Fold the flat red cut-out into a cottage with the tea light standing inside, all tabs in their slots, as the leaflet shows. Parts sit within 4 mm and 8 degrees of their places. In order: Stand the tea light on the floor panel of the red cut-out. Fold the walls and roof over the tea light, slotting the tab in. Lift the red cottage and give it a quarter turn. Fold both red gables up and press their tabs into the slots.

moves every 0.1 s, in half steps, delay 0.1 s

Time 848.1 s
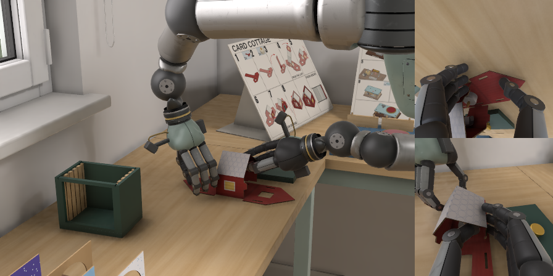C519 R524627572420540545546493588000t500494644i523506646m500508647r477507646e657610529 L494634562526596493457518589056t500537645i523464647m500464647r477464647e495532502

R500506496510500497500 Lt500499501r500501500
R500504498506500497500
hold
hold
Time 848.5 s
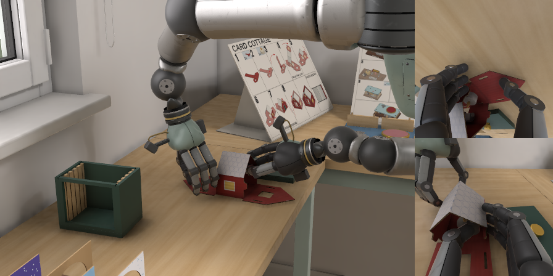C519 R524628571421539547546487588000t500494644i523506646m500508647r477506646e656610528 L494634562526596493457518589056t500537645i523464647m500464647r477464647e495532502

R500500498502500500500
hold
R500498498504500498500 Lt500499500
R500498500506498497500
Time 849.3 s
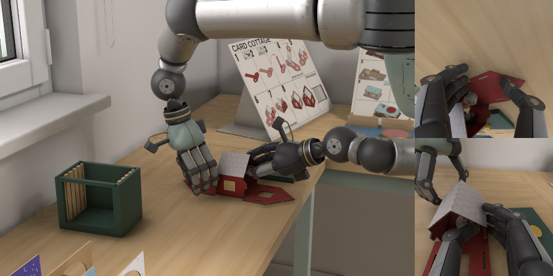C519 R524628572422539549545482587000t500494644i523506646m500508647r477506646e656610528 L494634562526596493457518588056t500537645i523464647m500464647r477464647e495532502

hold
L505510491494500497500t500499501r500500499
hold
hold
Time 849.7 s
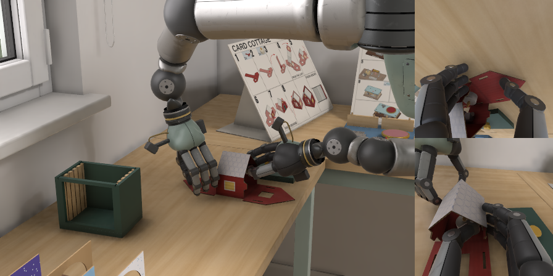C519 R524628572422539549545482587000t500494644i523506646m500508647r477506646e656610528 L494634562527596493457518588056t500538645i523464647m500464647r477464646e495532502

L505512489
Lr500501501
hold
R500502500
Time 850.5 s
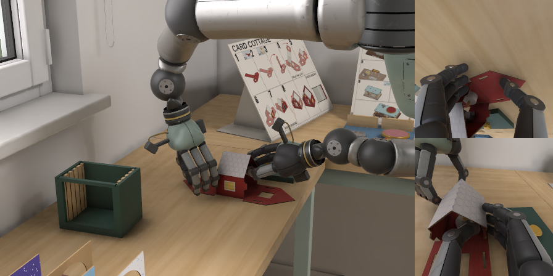C519 R524629572422539549545482587000t500494644i523506646m500508647r477506646e656610528 L494634562527596493457518588056t500538645i523464647m500464647r477464647e495532502

R500508498
hold
hold
R500506500
R500504500e499502508
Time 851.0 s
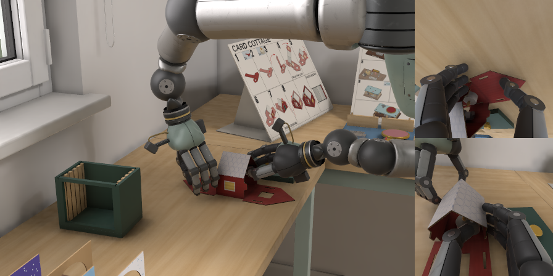C519 R524629572422538549546482587000t500494644i523506646m500508647r477506646e656610528 L494634562527596493457518588056t500538645i523464647m500464647r477464647e495532502

R500500500e499502508
R500498500498500500500
R500496500496500500500 Lr500501499
R500496500494500503500
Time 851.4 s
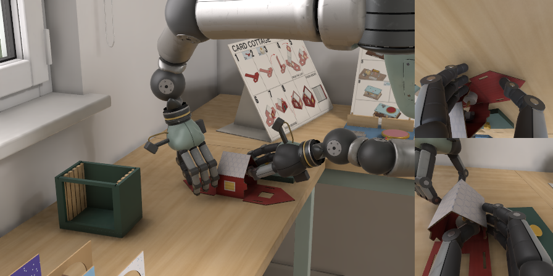C519 R524628572422539549546483587000t500494644i523506646m500508647r477506646e656610529 L494634562527596493457518588056t500538645i523464647m500464647r477464647e495532502

hold
R502498498496500502500
R500498498
hold
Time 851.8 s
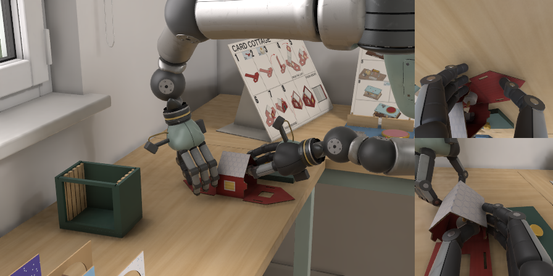C519 R524628572421539547546487588000t500494644i523506646m500508647r477506646e657610529 L494634562526596493457518588056t500538645i523464647m500464647r477464646e495532502

Lt500500501
Ri500497499m500484493r500496499 Lt500500501
Lt500500501
R500500498 Lt500500501r500500501
R500502498 Lt500501500
R500504500 Lt500501500
R500506500 Lt500501500r500501500
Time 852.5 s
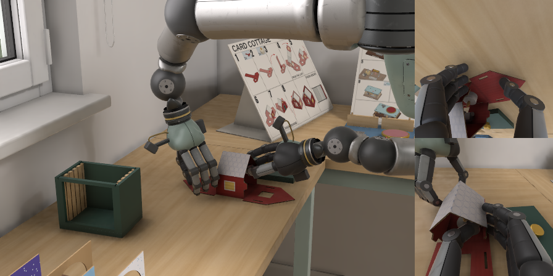C519 R524628571421539547546487588000t500494644i523506646m500508647r477506646e657610529 L494634562526596493456518588056t500538645i523464647m500464647r477464647e495532502

R500506500 Lt500500501
R500508500
hold
R500510500 Lt500499500
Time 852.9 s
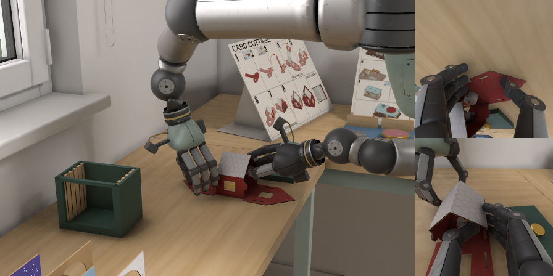C519 R524629572421538547546487588000t500494644i523506646m500508647r477506646e657610529 L494634561526596493456518588057t500538645i523464647m500464647r477464647e495532502

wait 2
Rt500518490i500495498m500482491r500494498
R500512500t500518489
Lt500499501
R500514498
hold
Rt500518490m500481491 Lr500501499
R500516500
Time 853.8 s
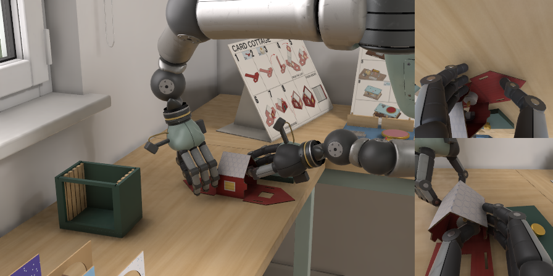C519 R524629572421538548546487588000t500495644i523506646m500508647r477506646e657610529 L494634561526596493456518588057t500538645i523464647m500464647r477464646e495532502

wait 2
R500512498 Lt500498501
R500508498t500516491i500495498m500482491
R500504500r500495498 Lr500501500
R500500500t500515492i500496499 L505512491494498499500
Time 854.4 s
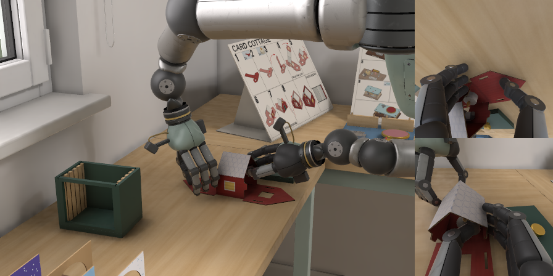C519 R524629572421538547546487588000t500495644i523506646m500508647r477506646e657610529 L494634562526596493456518588056t500538645i523464647m500464647r477464646e495532502

R502498500m500483492 Lr500501501
R500496500
R500496500
L505512489496498496500t500500501r500502500
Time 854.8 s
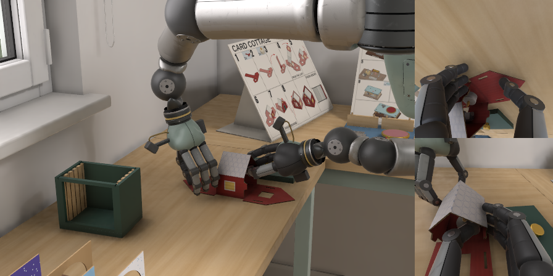C519 R524628572421539547546487588000t500494644i523506646m500508647r477506646e657610529 L494634562526596493456518588055t500537645i523464647m500464647r477463647e495532502

hold
hold
hold
hold
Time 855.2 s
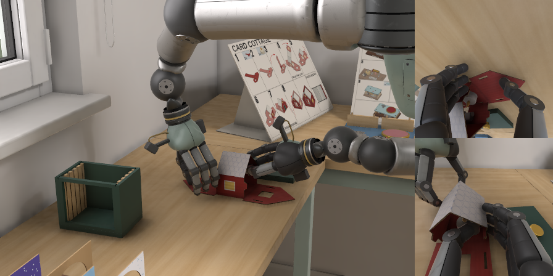C519 R524628572421539547546487588000t500494644i523506646m500508647r477506646e657610529 L494634562527596494456518588056t500537645i523464647m500464647r477464647e495532501

hold
R502500500
hold
R500504500 Lr500502499
R500506500t500514493i500497499
R500504500
R502506500
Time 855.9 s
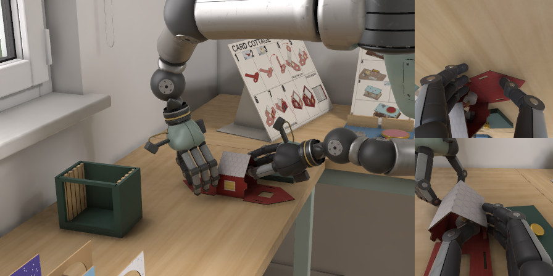C519 R524629572421539547546487588000t500494644i523506646m500508647r477506646e657610529 L494634562526596494455518588056t500538645i523464647m500464647r477464646e495532501

R500506500
R500508500 Lr500501500
Lt500501500
Lt500500499
Lt500500499
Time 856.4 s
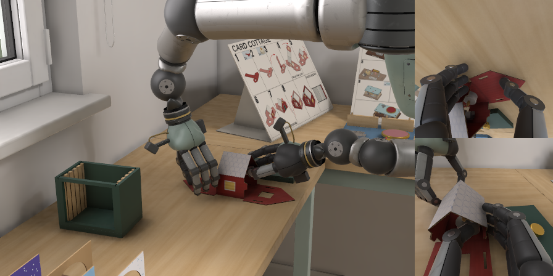C519 R524629572421538547546487588000t500494644i523506646m500508647r477506646e657610529 L495634561527596494455518588056t500538645i523464647m500464647r477464646e495532501

Lt500499500
Rt500511494i500498499m500487494r500497498
R500504500t500504498i500499499m500496498r500499499
R500502500t500499500i500501500m500501500r500501500 Lt500499502
hold
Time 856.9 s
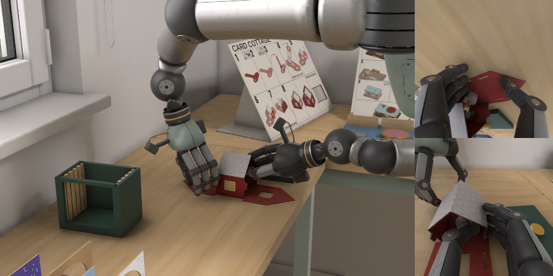C519 R524629572421539547546487588000t500493644i523507646m500510647r477507646e657610529 L495634562527596494456518588056t500538644i523464647m500464647r477464646e495532502

Rt500499500i500501500r500501500
Rt500499500i500501500m500501500r500501500 Lr500501501
Rt500497500i500504500m500503500r500503500
Rt500492500i500508500m500507499r500507500
Rt500490500i500510500r500507500 Lr500501500
R500498498t500493500i500506500m500503499
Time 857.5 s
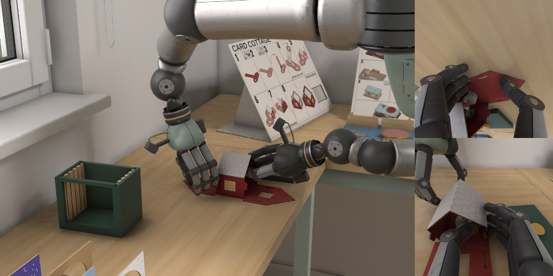C519 R524629572421539547546487588008t500488645i523513646m500514647r477511646e657610529 L494634562527596494455518588056t500537645i523464647m500464647r477464647e495532501

Ri500502500m500501500
R502498498t500497500i500501500m500501500r500503500 L505510489
R508496495t500497500i500502500m500503500r500504500 L505504489r500501499
R513492493 L505494491
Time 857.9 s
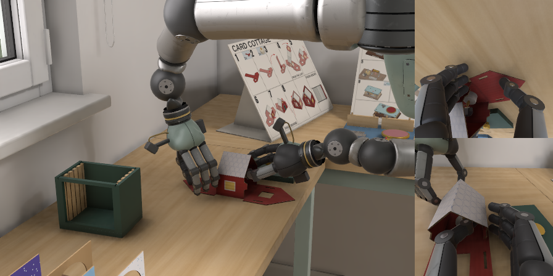C519 R524629572421539547546487588016t500482645i523517646m500516646r477516646e657610529 L495634561527596494456518588056t500538645i523464647m500464647r477464647e495532501

R525486485t500495500i500504500m500504500r500505500 L503486492t500499500
R534484478t500497500i500502500m500502500r500502500 L503480494t500501500i500499500m500499500r500498500
R543482469t500495500i500505500m500505500r500505500 L508482495500504502500t500505499i500495500m500495500r500494500
R551482465t500498500i500502500m500502500r500502500e544484483 L512486499500510504500t500508499i500492500m500492500r500491500
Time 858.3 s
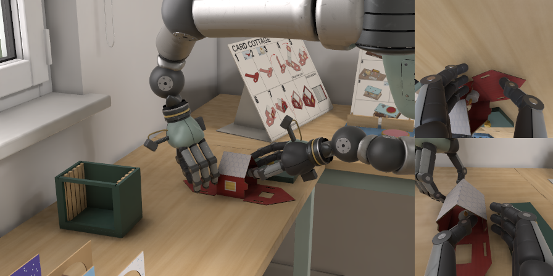C519 R530626568421539547546487588024t500478645i523520646m500520646r477520646e664608525 L495631560527596492456520587057t500538646i523463647m500463647r477464646e494530500

R556486458t500495500i500505500m500505500r500505500e550478483 L515482505502520504500t500511499i500489500m500489500r500489500
R556490456t500492500i500507500m500507500r500507500 L519478506507526505500t500512500i500489500m500489500r500488500
R546492461t500490500i500510500m500510500r500510500 L525476505507530507500t500512500i500488500m500488500r500488500
R531496473t500488500i500511500m500511500r500511500 L527476505507532507500t500512500i500489500m500489500r500489500
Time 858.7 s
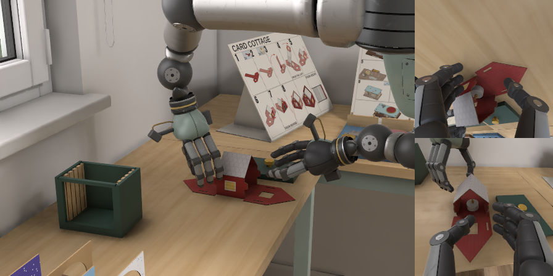C519 R542624559421539547546487588036t500472645i523527646m500526646r477526646e675603521 L498627561522597491470516594080t500549645i523451647m500451647r477451647e494525501

R515498486t500488500i500511500m500512500r500512500 L527476507507532507500
Rt500490500i500510500m500510500r500510500 L527478507509532507500
Rt500493500 L531482505509532507500
L530486501507532507500
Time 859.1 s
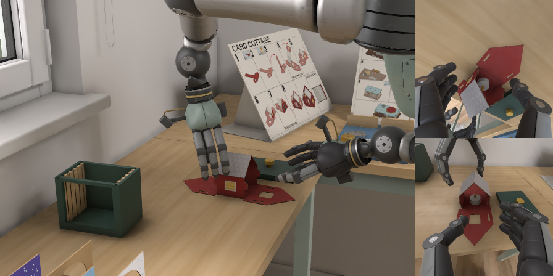C519 R544623557421539547546487588061t500460645i523539646m500539646r477539646e677602520 L504623563514599492493509599098t500558645i523443647m500443647r477443647e494519501

Ri500501500 L532492499507532507500
L534496498507532509500
L532498497507532509500
L532498497507532507500
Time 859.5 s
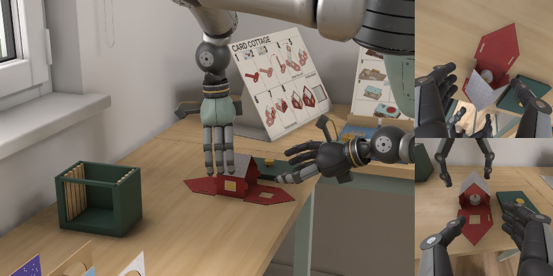C519 R544623557421539547546487588065t500458645i523541646m500541646r477541646e677602520 L510621563506600495517504598099t500559645i523443647m500443647r477443647e495516501

L530498497507530507500
L526498497507528505500
L520498496506522503500
L514498497504514504500
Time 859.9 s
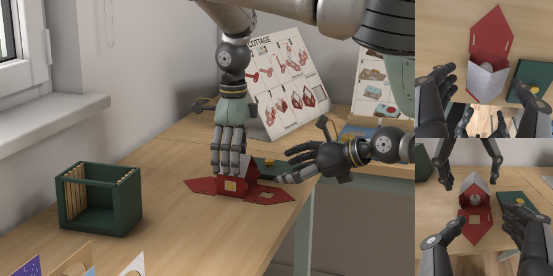C519 R544623557421539547546487588065t500458645i523541646m500541646r477541646e677602520 L516621563501600499539500592099t500559645i523443647m500443647r477443647e495514501

hold
L502500500500502500500
hold
L502500498
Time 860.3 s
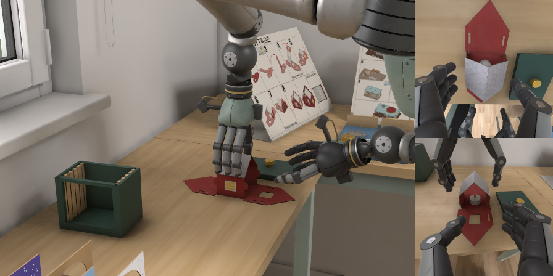C519 R544623557421539547546487588065t500458645i523541646m500541646r477541646e677602520 L517621563500600500543500590099t500559645i523443647m500443647r477443647e495514501

R504498496t500498500i500502500m500501500r500501500
R511498487496498502500t500495500i500505500m500505500r500505500 L502508498
R519496474492494505500t500491500i500508500m500508500r500508500 L504520498
R531496454487488509500t500489500i500510500m500511500r500511500 L504534500
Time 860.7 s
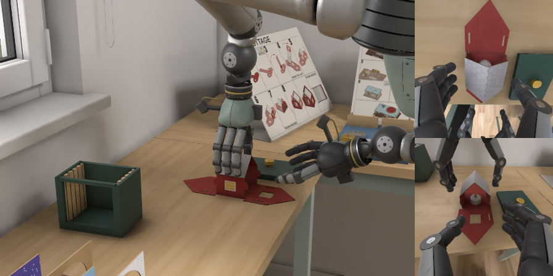C519 R546623555420539546545489589070t500455645i523544646m500543646r477544646e680600520 L517623562500600500543500590099t500559645i523443647m500443647r477443647e495515501

R538498440483486512500t500488500i500511500m500511500r500511500 L504544500
R527506433479484514500t500488500i500512500m500512500r500512500 L502544500
R511516436479484514500t500488500i500512500m500512500r500511500 L502540498
R499522452485488512500t500488500i500512500m500512500r500511500 L500530498
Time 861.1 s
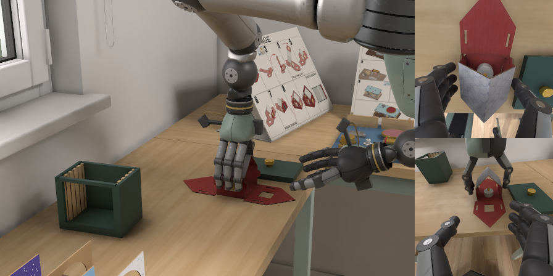C519 R551624542412536531535505593097t500442645i523557647m500557647r477557647e691595527 L518632563500600500543500590099t500559645i523443647m500443647r477442647e496521503

R491520469491492507500t500489500i500511500m500511500r500511500 L500518498
R492510483t500489500i500508500r500511500
R497502494500498502500t500494501i500507500m500507500r500508500 L502502498
Rt500494500
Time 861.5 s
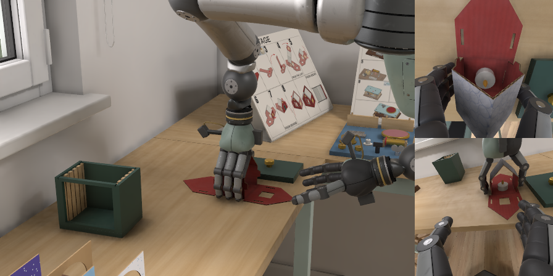C519 R550627536409534525530512595123t500429645i523571647m500570647r477572647e691595528 L518636563500600500543500590099t500559645i523443647m500443647r477442647e496523504

Lt500497500m500501500r500502500
Lt500494500i500504500m500504500r500505500
Lt500491500i500507500m500508500r500509500
R502498498 Lt500490500i500510500m500510500r500511500
